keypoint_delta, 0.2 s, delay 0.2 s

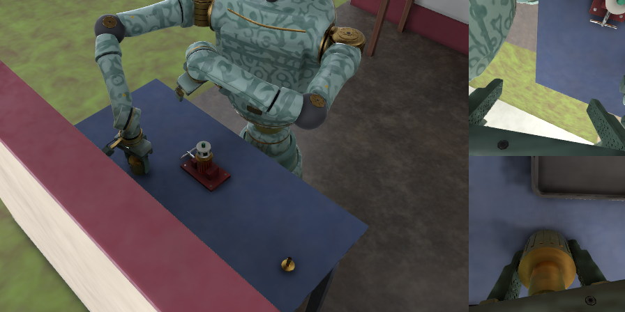R -305 1077 907, 0 100 0, -84 0 55, 55. L -106 797 975, -17 81 56, -74 28 -62, 110. Base. Camera 1099, 1 75 66, 100 -1 0

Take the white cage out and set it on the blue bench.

R500501500496501504505501498 L492540504496504460544569402 B500500500
